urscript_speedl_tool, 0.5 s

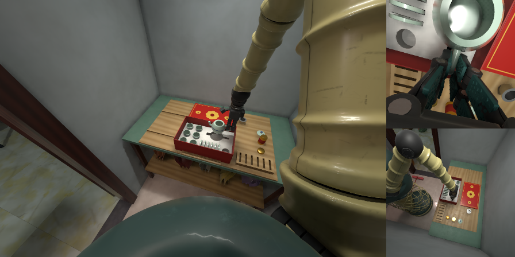R 230 563 549, 0 100 0, 30 0 95, 9. Base. Head -14 47. Camera 733, 0 73 69, 100 0 0

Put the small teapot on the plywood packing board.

speedl(in_tool([-0.129, 0.116, -0.058, 0.00, 0.00, 0.00]), a=5)
rq_move(255)
set_base([0.000, 0.000, 0.000])
set_head([0.00, 0.00])
